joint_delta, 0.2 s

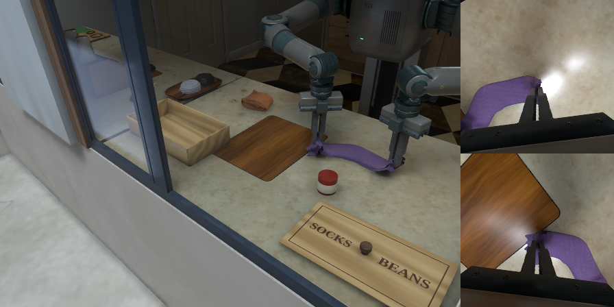R joints 87 4 -91 72 -93 87 -152, 664 60 48, 0 0 -100, -64 77 0, 8. L joints 80 48 -81 96 83 -92 31, 631 308 47, 0 0 -100, 29 96 0, 6. Torso joints 594. Base. Camera 1621 583 726, -59 -58 -56, -67 74 -6

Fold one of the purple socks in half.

R500495523510514490578499 L491515513504514523488499 B500500500
